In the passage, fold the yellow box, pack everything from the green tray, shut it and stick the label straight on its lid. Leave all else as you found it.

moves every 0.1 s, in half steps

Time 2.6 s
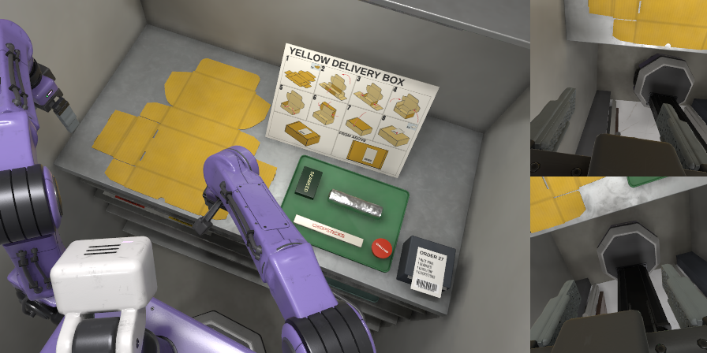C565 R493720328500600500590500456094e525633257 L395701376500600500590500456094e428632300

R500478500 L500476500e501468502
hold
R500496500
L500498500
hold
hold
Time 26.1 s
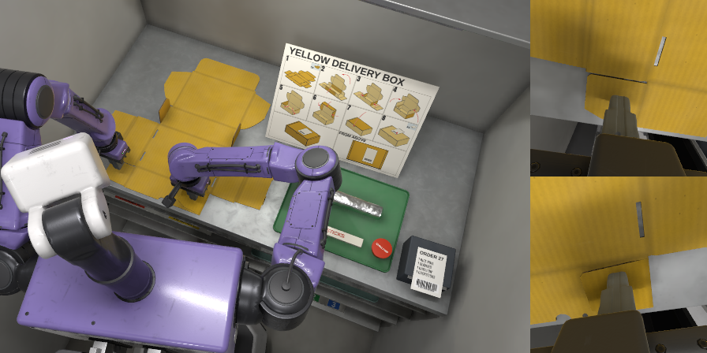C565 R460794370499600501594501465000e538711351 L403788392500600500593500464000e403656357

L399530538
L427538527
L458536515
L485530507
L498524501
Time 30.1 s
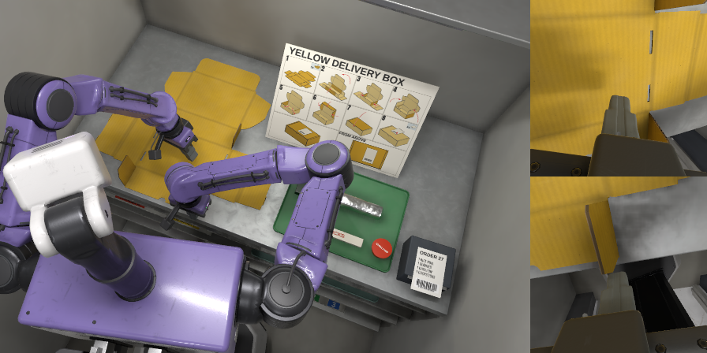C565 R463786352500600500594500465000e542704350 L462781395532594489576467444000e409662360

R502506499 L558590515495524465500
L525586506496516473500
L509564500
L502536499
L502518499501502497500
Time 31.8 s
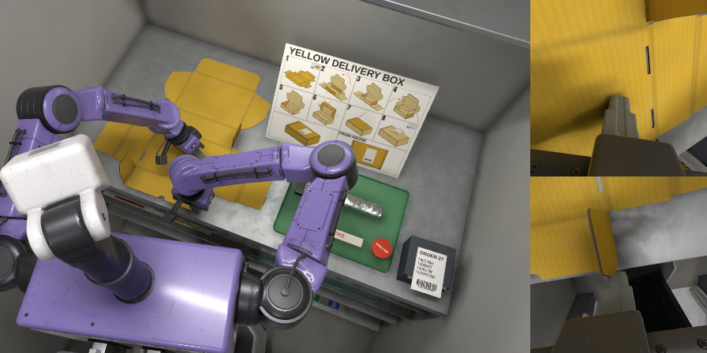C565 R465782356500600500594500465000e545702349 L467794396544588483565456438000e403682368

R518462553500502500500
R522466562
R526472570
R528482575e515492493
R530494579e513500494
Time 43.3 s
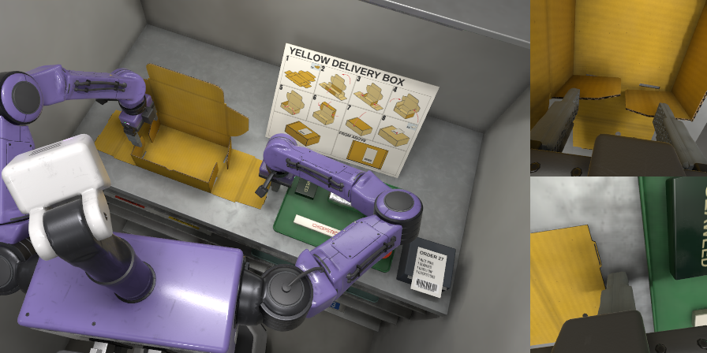C565 R519794377500600500593500464000e576707324 L423778414500600501464501407085e393664362

R487518506
R480510509
R483504510
R484502509
R493494508
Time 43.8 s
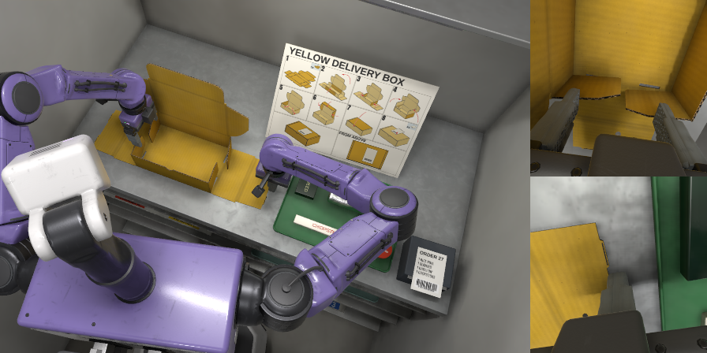C565 R517796378500600500593500465000e574707326 L423778414500600501464501407085e393664362

R494486507499500503500
R493478508502500510500
R490472507507500519500e524500467
R486464509511500528500
R481456511512500532500
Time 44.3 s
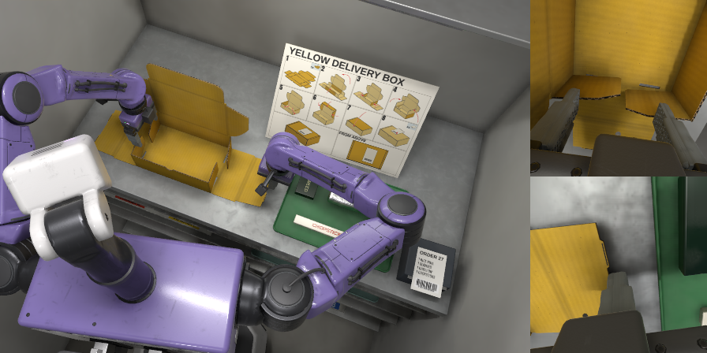C565 R517791378491600503593510465000e577707323 L423778414500600502464501407085e393664362

R465448516512500530500
R450442521509500524500
R434450528504500514500
R420464532499500503500e463496554
R410486535497500493500
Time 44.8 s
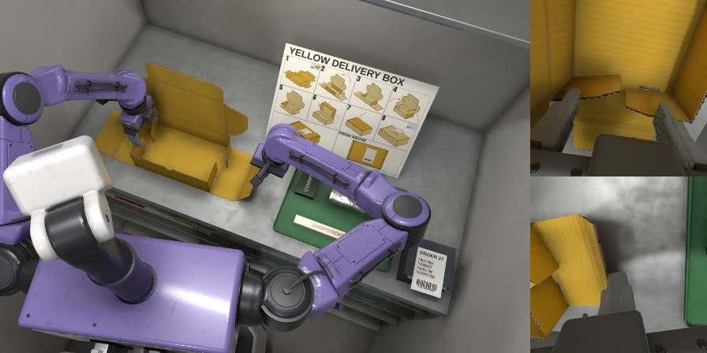C565 R507781382480598507591521465000e577704322 L424778414500600502464501407086e393664362

R408510536493500485500
R418532533493500481500 L497520499
R437546527493500481500
R484544514e464516532
R533536500e506514493
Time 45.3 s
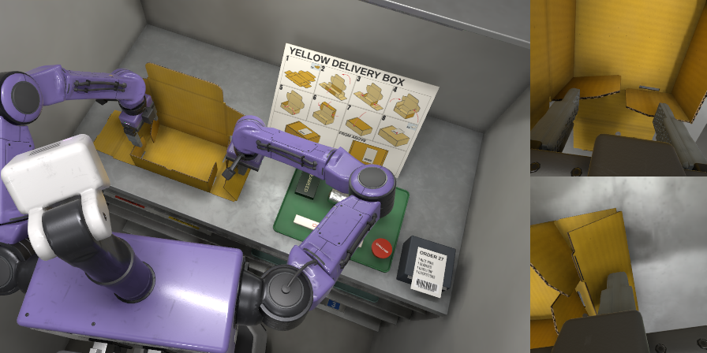C565 R495786387491600503593509465000e564706337 L424778414500600502464502407085e393664362

R559540495e529518471
R560550497e530520469
R539550499e514522483
R517542503e502516495
R494526507e490512507
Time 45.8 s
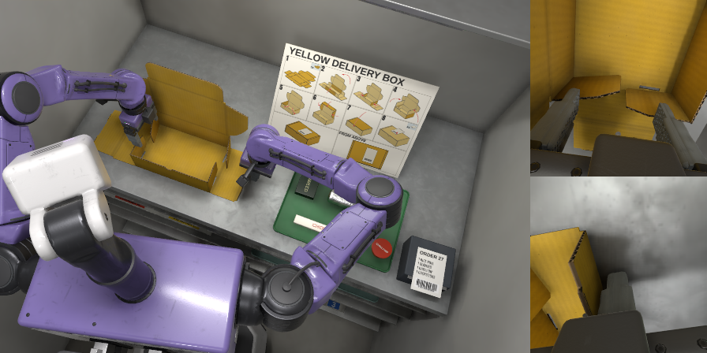C565 R504795386491600503593509465000e568709333 L424778414500600502464502407085e393664362

R481514511e483508515
R481502511e484504514
R484496509e495500504
R493486508502500508500
R493476508507500519500
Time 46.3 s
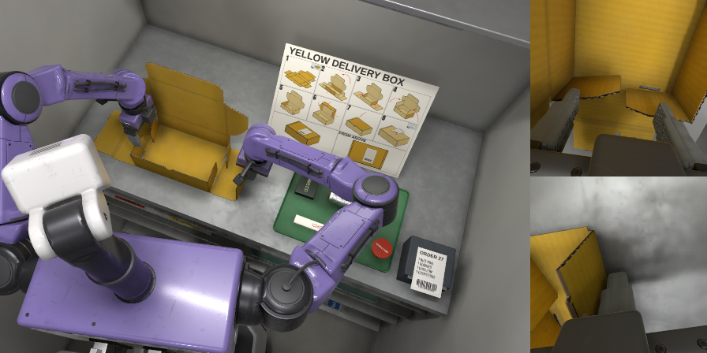C565 R501794387490599504593511465000e566710335 L424778414500600502464502407085e393664362

R490464507515502528500
R484454509523502536500
R474448516528504538500
R463444524532506536500
R449444532537510532500e525510464
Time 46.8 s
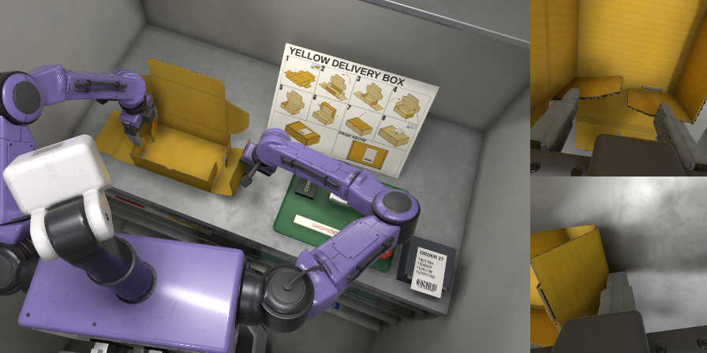C565 R498785389468592521587537467000e574709325 L424778414500600503464502407085e393664362

R438446537538512529518
R438454537533512524500
R442462536529512520536
R455472532523510511500
R464480523519510502500
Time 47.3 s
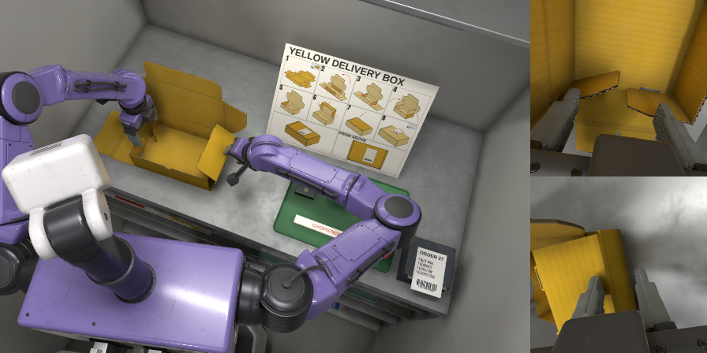C565 R487776395459581542578555470038e575711324 L423778414500600502464502407085e393664362

R465494519515510489500
R462504518511512477500
R464512517509512472500
R472516515506510471500
R479518512507508472500 L497514497
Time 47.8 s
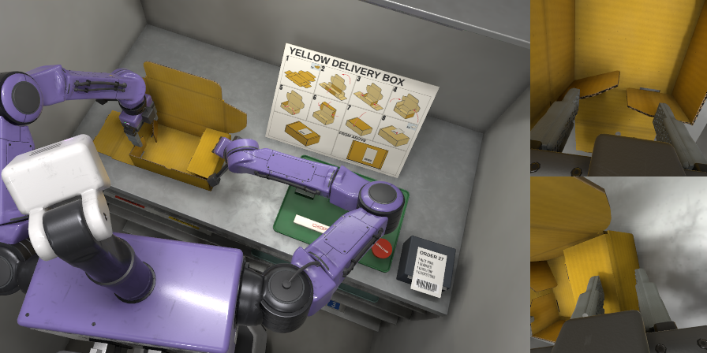C565 R481776397474582551583546468038e569712331 L423778414500600502464502407085e393664362

R483520510506508471497 L497510497
R486524509506508466500
R490528507508508461500e438512546
R492532506510508454500e431516547 L499510498
R496540502508506450500
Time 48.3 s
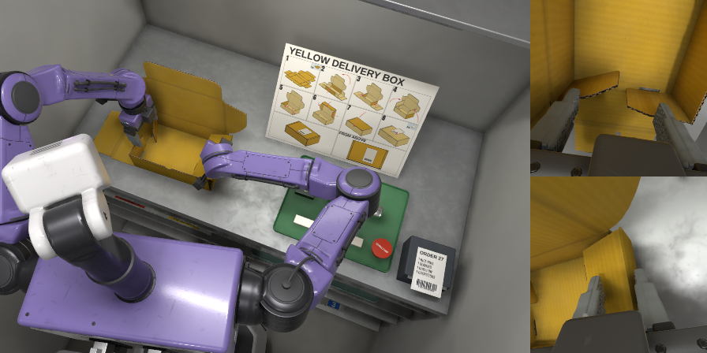C565 R478779399497582557590527466036e558714340 L423778414500600501464501407086e393664362

R500554500499504450500
R504558500490502450500
R511544499488500455500
R516532497487500462497
R520522495490500474500e476504509
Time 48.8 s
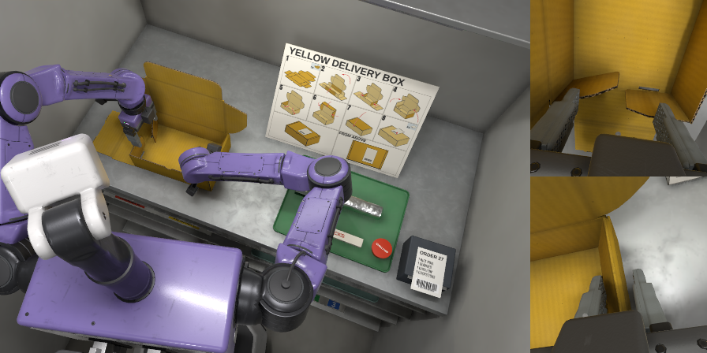C565 R479787398522582553594498465033e545716347 L423778414500600501464501407086e393664362

R522518494492500482500e488506503
R518512496e497506499 L500510500
hold
hold
R508508498
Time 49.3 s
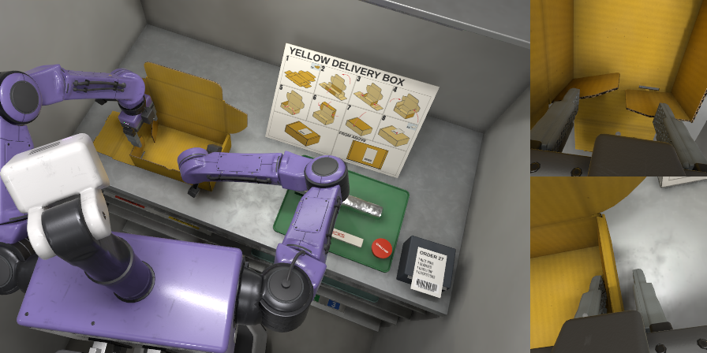C565 R481788398526581552593493465033e543716348 L423778414500600501464501407086e393664362

hold
hold
R506508499
hold
hold
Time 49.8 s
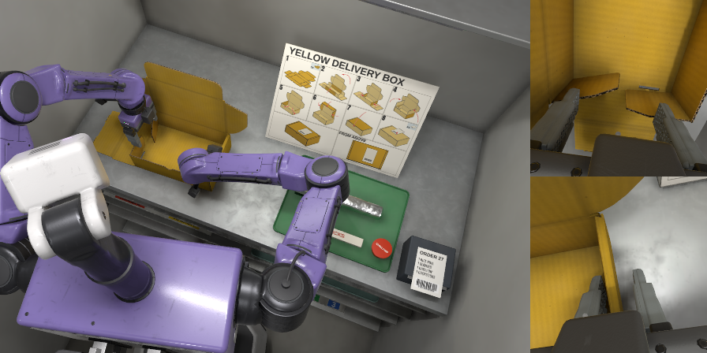C565 R481788398526581552593493465033e543716348 L423778414500600501464501407086e393664362

hold
hold
hold
hold
hold
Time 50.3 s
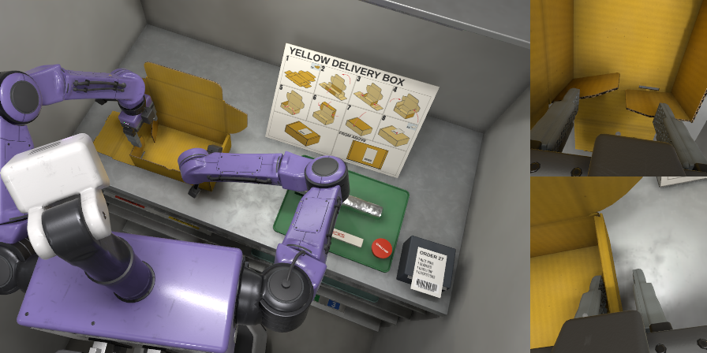C565 R481788397526581552593492465033e543716348 L423778414500600501464501407086e393664362

hold
R497506503497498499500
R492504506497494499500
hold
R495502504
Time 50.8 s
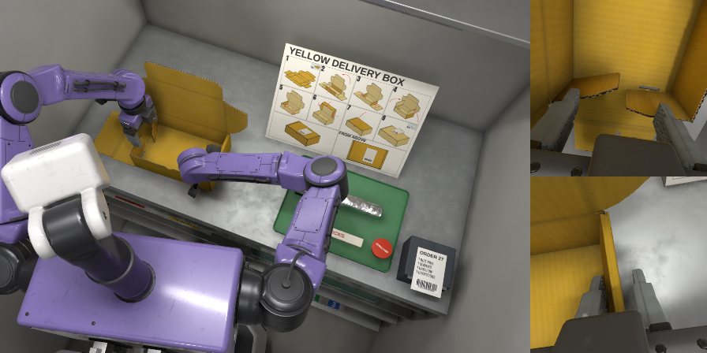C565 R480789398525582552594492467033e543716348 L423778414500600501464501407086e393664362

hold
hold
R501504502500500500480
hold
hold
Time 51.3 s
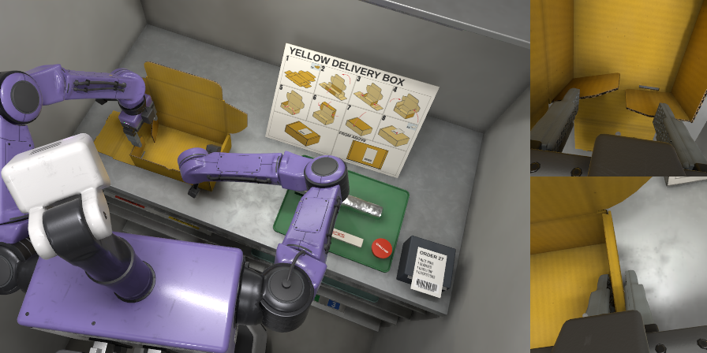C565 R480789398524582552594493468017e543716348 L423778414500600501464501407086e393664362

hold
hold
hold
R501506502
R501512502
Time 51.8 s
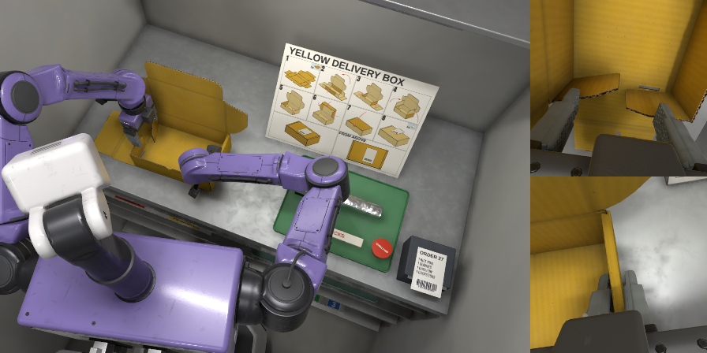C565 R480789398523582552594493468016e543716348 L423778414500600501464501407086e393664362

R501518502
R501526502
R501534502
R501542502
R501546502
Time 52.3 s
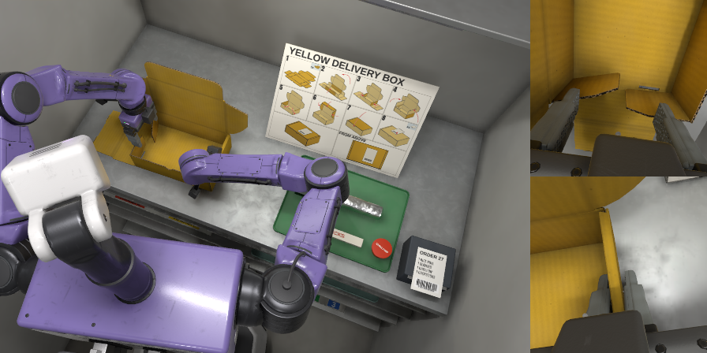C565 R480790398524582552594494467016e543717348 L423778414500600502464501407086e393664362

R499546503
R500546504502500495510
R503544505504498494505
hold
R504536505506500493500
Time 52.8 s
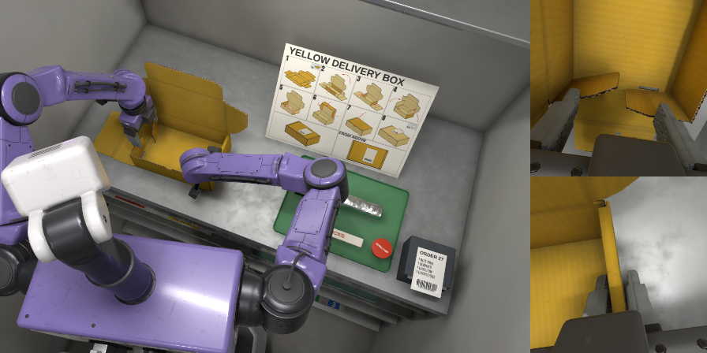C565 R480792397522584549595493468021e542717348 L423778413500600501464501407086e393664362

hold
hold
hold
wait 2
R502518508513504499500e498516496 L499488503
R500504509512504503500e506510495 L496470502497498499500
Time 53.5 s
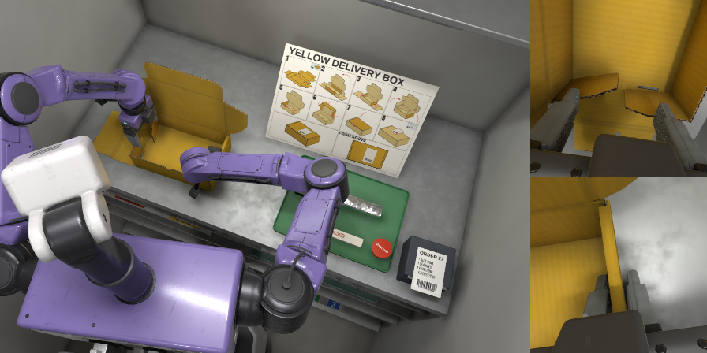C565 R479792397522585549595494469021e543717348 L423777413500600501464501407086e393664362

R498498510514504507500e510508493 L488462499497484499500
R500494509514504507486 L480468494498470501500
R505496506 L471478489498458501500
R513500500 L469484486500452500500
R528500494506500499500 L466486485500450500500
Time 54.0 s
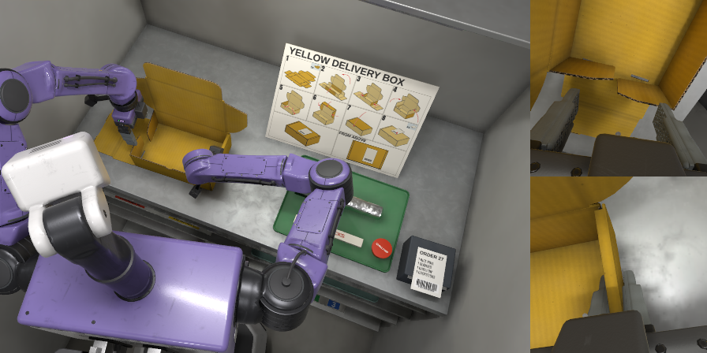C565 R480791398519583552594500467013e545717346 L419771412500600500486500401086e391658359

R542502487 L466486485500450500460
R556502483504498498500 L466488483500450500460
R560504481504496498500e553496471 L467492486500452500460
R562504482 L469502490498452501460
R562504482502496499500 L472514496498450501474
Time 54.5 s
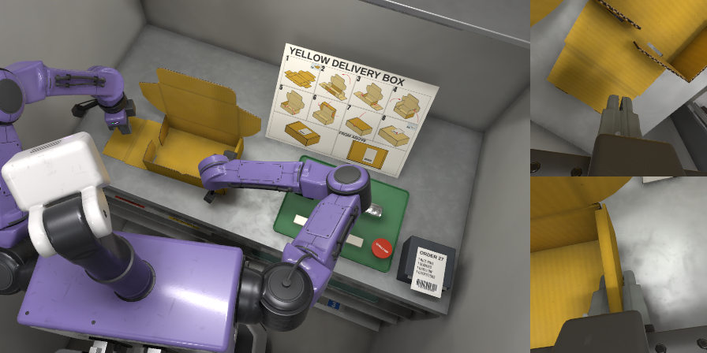C565 R490791394517583553595500468013e554716342 L412770409500600500520500402000e391654356

R562504482 L477524502500450500500
R562504482 L483530510500450500500
R561504480504498498500 L487532515500452500500
R560504481504496498500 L489532518500452500500
R551504486 L490534520501452502500
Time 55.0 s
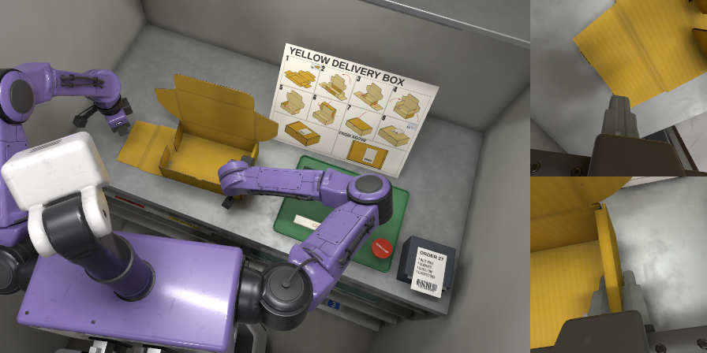C565 R502791391516583553595500470013e565713335 L409776411500600500551500414000e394657358

R537504490e529502471 L490534520501450502500
R523506494 L491534519500450500500
L493536519500450500500
L492536517500450500500
L495538513500450500500
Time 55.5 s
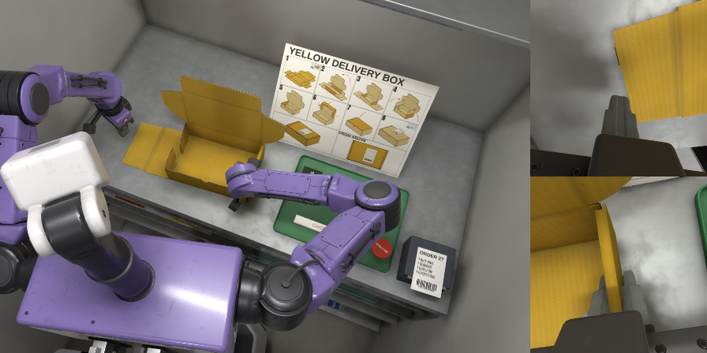C565 R505791389516583553596500470013e568712332 L407782415500600499577500437000e398663362

L498538510502452499500
L499538507503452501500
L498540505501452502500
L499538503501454502500
L498528501500466500500
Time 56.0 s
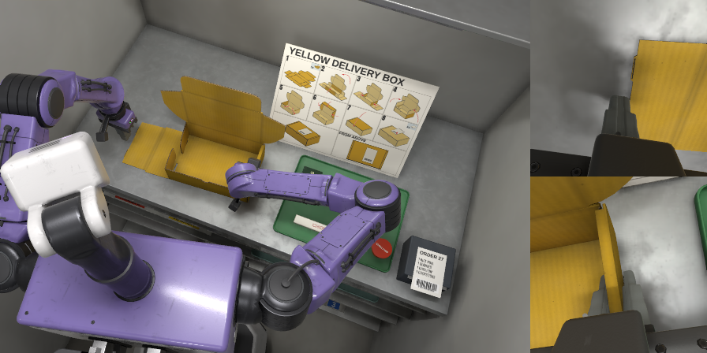C565 R505791389516583553595500470013e568712332 L406790416500600500594500465000e401669364

hold
L501506502
hold
L503500501500498500500
hold
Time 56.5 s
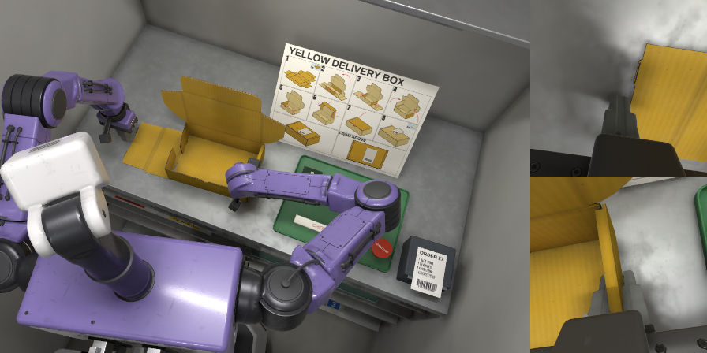C565 R505791389516583553595500470013e568712332 L406791416500600500596500471000e402670365

hold
L500512504
L500524509500502500500
L500528509
L503524505
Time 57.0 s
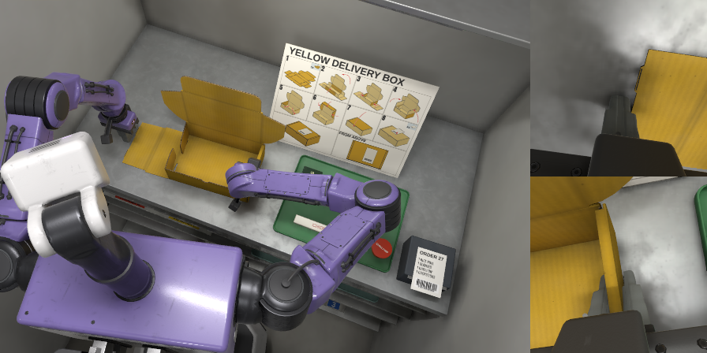C565 R505791389516583553596500470013e568712332 L406794417500600500595500470000e402673366

L511514499
L519508493
L519504493
L515502495
L510494498
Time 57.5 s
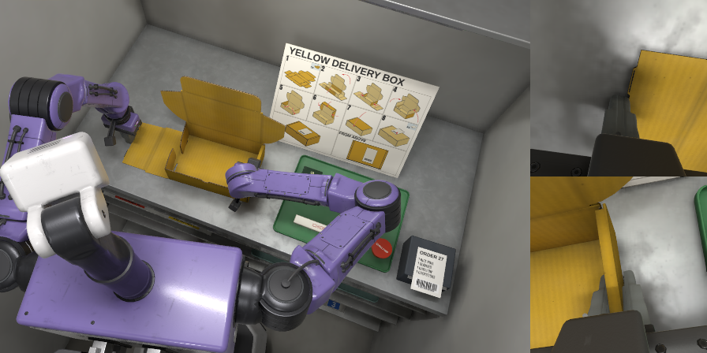C565 R505791389516583553596500470013e568712332 L408795417500600500595500470000e403674366

L506486499499500498500
L508478498498500490500
L510472498493500481500
L514464496491500471500
L518456496489500467500
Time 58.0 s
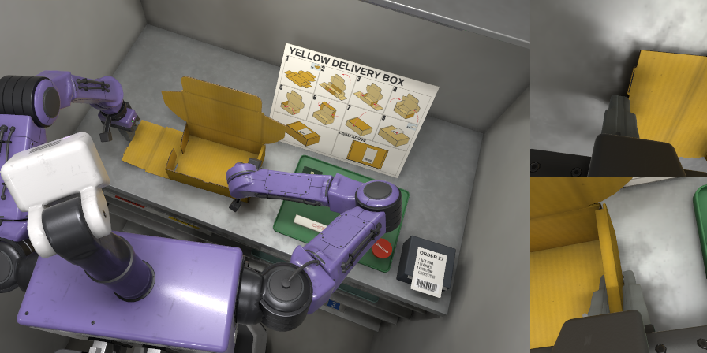C565 R506791389516583553596500470013e568712331 L409791416509600497595490471000e398671366

L532448492490500469500
L547442487493500475500
L566448481496500486500
L581462476499500498500
L590486472502500508500
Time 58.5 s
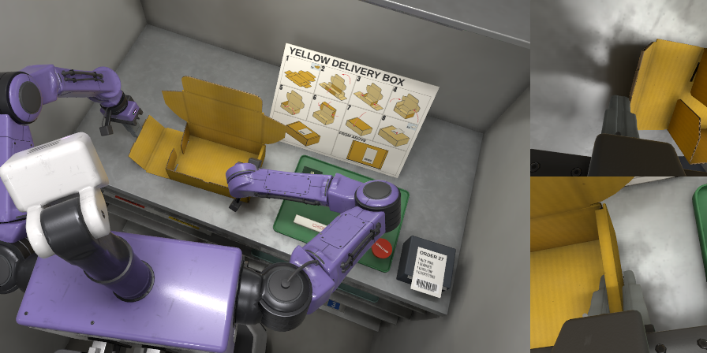C565 R506791389517583553595500470013e568712332 L419781413520598494593479471000e393665363

L591510473505500515500
L581532476507500519500
L564546481507500519500
L517544499
L471534518
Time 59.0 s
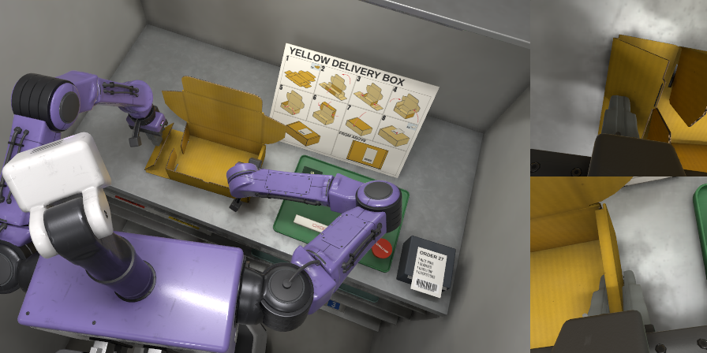C565 R506791389516584553595500470013e568712331 L431786410509600497595491470000e410666362

L445540530
L446550531
L464552523
L486542513
L507526501
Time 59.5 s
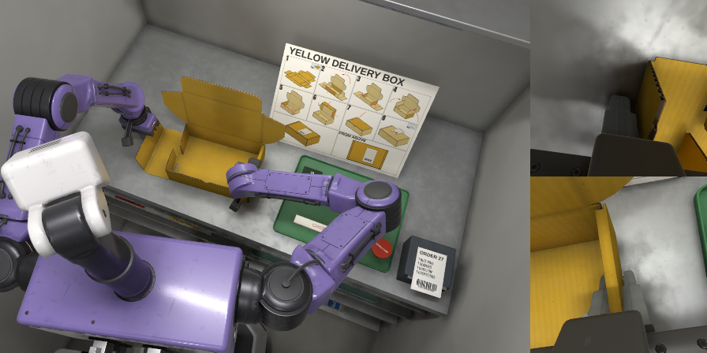C565 R505791389516583553596500471013e569712331 L424795415509600497595491470000e406674366

L520512495
L519500493
L515494495
L510486498496500491500
L508474498495500480500
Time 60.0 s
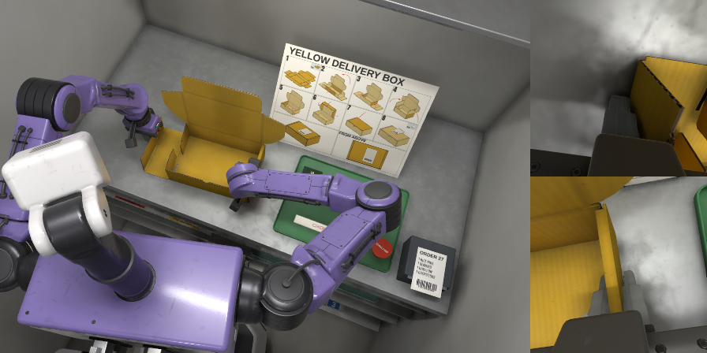C565 R506791389516583553596500471013e569712331 L426794414510599497595489471000e407674366

L510464498494500468500
L516454497496498458500
L529446496500496452500
L544442495503494450500
L558444491509490452500
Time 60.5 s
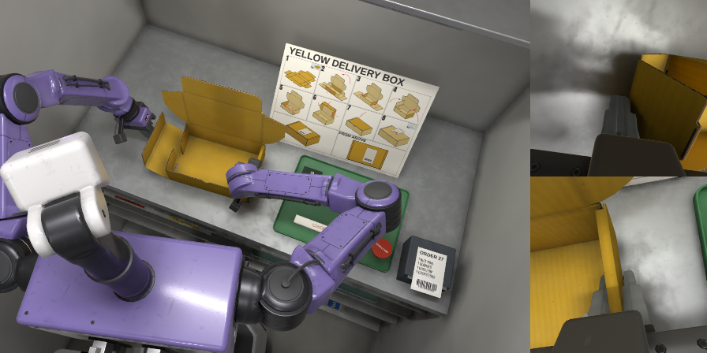C565 R506791389516583553596500471013e569712331 L429786413535594496590465472000e389671365

L566446491512488455518
L567452493513488461500
L562458496512488468538
L550466499513488476500
L539476498514488487500
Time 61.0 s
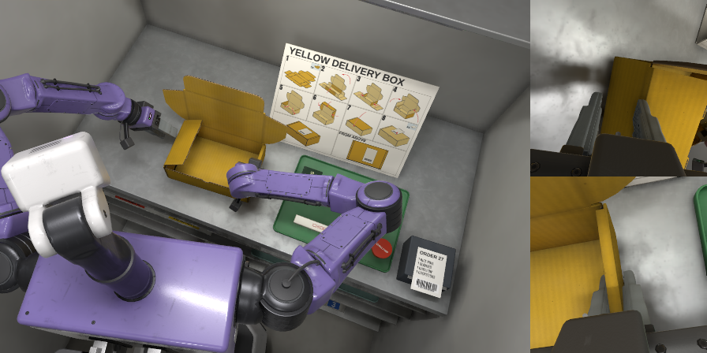C565 R506791389516583553596501470013e569712331 L442776412558581508580445475037e375670362

L536490492520488500500
R501504502 L537502490523490511500
L534510489525490517500
L527516492524492518500
L521518493521492517500
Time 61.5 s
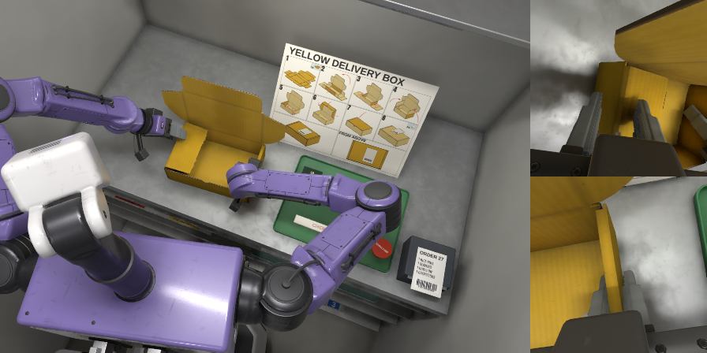C565 R506791389516583553596500471013e568712331 L449776410551582524585455473038e380666362

L517520494522492519497
L515522495525492521500
R500502504505500497521 L512526497531492525500
L507530497536492530500
R501504502 L504536498535494532500e614498494
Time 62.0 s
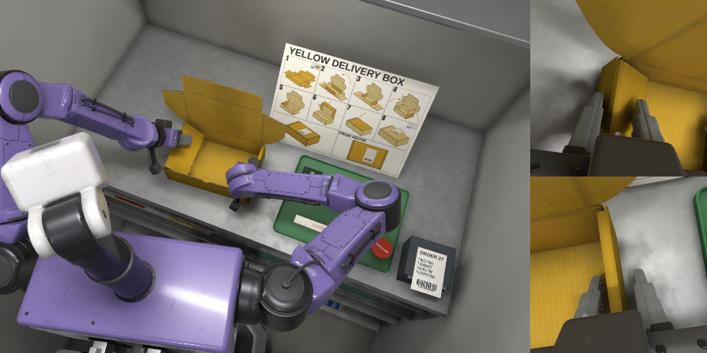C565 R506791389517583554596500471034e568712332 L451780409537582543592474471035e394663362

L500544500531496539500e638504485
L496546502524498542500e653510474
L489540505517500543500e640514469
L484530508513500538497e606516471
L481520507508500527500e564514481
